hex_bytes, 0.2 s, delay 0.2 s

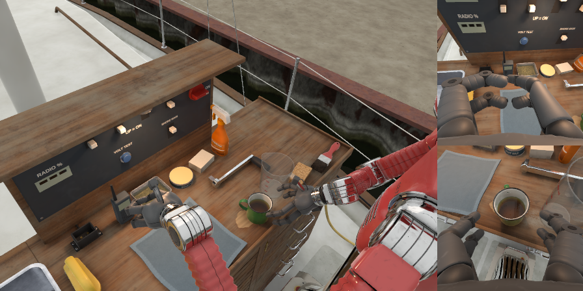R 239 881 644, -63 72 29, 42 0 91, 102, tips 18 -59 147, 18 59 146, -18 59 146, -18 -59 146. L -162 689 507, -54 52 66, 77 0 63, 0, tips 0 0 147, 18 -11 108, -18 -11 108, -18 11 108. Camera 988, 3 69 72, 100 -4 0

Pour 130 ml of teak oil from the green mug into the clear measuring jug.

7F580C930800800800311800800800800800800800800800800800800800800800800800800FFF800800800800800800800800800800800800
